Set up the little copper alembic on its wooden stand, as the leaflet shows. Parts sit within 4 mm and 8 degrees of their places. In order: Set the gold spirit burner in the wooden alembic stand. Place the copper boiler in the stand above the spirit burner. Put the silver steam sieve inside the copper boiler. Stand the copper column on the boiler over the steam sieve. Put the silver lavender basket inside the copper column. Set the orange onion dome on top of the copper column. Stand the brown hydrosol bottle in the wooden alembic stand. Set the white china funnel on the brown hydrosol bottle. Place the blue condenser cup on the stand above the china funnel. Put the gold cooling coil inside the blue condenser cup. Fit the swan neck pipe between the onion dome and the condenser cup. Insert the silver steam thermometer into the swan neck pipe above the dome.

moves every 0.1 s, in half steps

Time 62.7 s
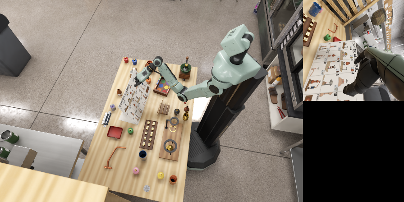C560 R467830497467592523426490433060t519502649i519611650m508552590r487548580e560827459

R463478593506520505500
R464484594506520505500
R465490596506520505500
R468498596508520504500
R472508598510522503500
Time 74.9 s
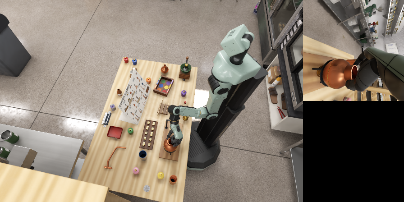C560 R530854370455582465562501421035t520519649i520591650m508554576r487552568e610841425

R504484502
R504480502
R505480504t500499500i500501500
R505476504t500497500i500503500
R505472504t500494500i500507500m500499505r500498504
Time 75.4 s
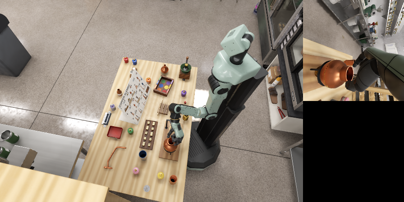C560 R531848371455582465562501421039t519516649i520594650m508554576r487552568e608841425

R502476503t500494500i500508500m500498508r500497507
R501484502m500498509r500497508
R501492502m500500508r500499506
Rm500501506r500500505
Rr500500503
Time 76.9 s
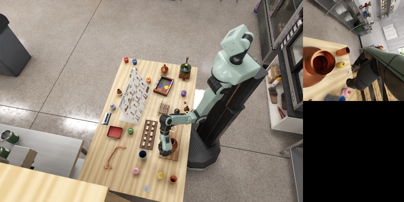C560 R509851349460589480539497408025t520525648i520586649m508552589r487549579e586840418

R448548427498526487500t500503500i500498500m500501500
R447550425498526487500t501508499i501492499m500500498r500500498
R445548426498528487500t500500501i500499500m500500501r500501500
R445546426498528487500i500503500
R445544426498528487500i499505501r500500501
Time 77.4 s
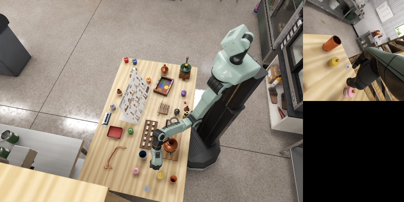C560 R495864329469594489513493401024t520526649i520586649m508553590r487549579e574837409

R445544426500530486500t500498500
R447546425498530484500
R448548427500530483500
R451546432500528483500
R456542435500528483500
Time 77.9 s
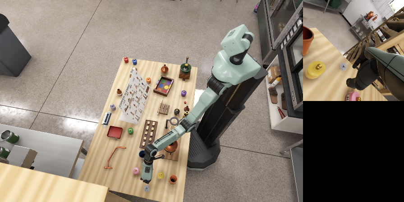C560 R482876311482598497487495401026t520525649i520588650m508553590r487549579e560829394

R461538445500526483500
R464534449500524483500
R472534454500522486500
R481538459499518488500
R492538471499512491500
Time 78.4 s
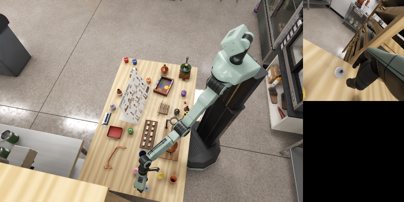C560 R474887296499600500465500406026t520525649i520588650m508553590r487548579e547816381

R500526486499506496500
R502514496
hold
hold
hold
hold
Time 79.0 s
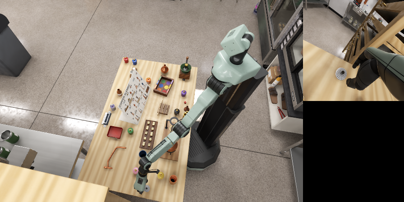C560 R475890295500600500463500407026t520525649i520588650m508553590r487548579e545814379

hold
R500500500
R502500499t500502500i500498500
R509508496500502500500t500506500i500495500
R520518493i500495500
R526528491t500505500i501494500
R525534490t500504500i501494500
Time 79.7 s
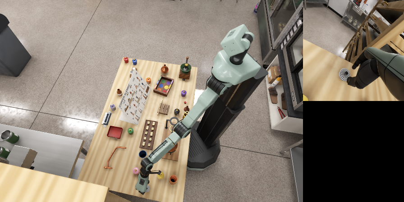C560 R478894294500600500462500407018t520531649i520583650m508553590r487548579e547815378

R517530493t500504500i501495500
R506520498t499504500i500495500
R500508500t499505500i500495500
Rt500505500i500495500
Rt500505500i500494500
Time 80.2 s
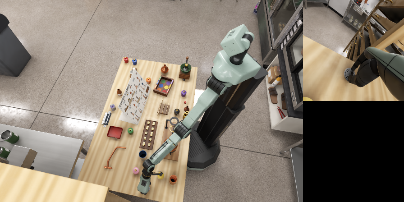C560 R480898293500600500463500407007t519537649i521574650m508553590r487548579e548814377

Rt500505500i500495500
Rt500505500i501494500
Rt500505500i501494500
Rt500503499i500497499m500500499
Rt501506498i501494498m500500496r500500497
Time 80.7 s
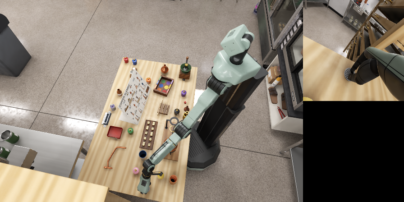C560 R480898293500600500463500407001t519541649i521569651m508553590r487548579e548815377

Rr500500496
Rt500508498i501492498m500500496
Rm500500496r500500497
Rm500500496r500500497
hold
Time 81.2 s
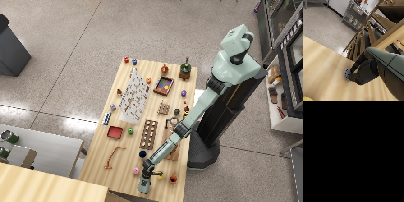C560 R480898293500600500463500407000t519542649i521569651m508553583r487549574e548815377

Rt501507498m500500497r500501498
hold
hold
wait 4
R500494500
R501484502
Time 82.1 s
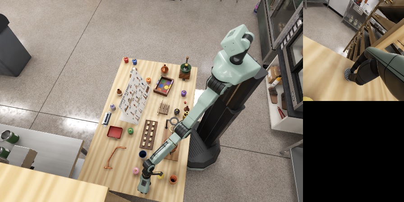C560 R480898293500600500463500407000t519541649i521569651m508553580r487550572e548815377

R503468505
R506456513
R514452527
R522452538
R528454549
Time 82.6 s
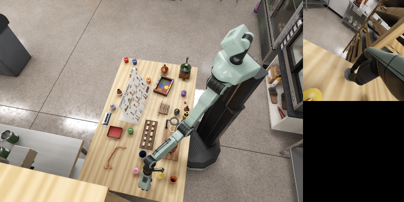C560 R483886298500600500462500407000t519542649i521569651m508553580r487550572e555823385

R532452556
R537448559502502499500
R540444563
R540440567
R543440570
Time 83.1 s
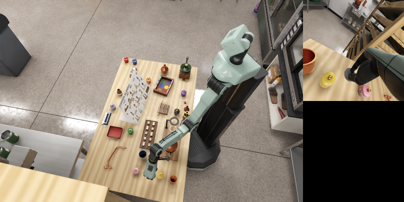C560 R493871315499600499461499408000t519542649i521569651m508553580r487550572e566833397

R544442572
R545444571502502499500
R546442568
R546440568502504496500
R546440568502504496500
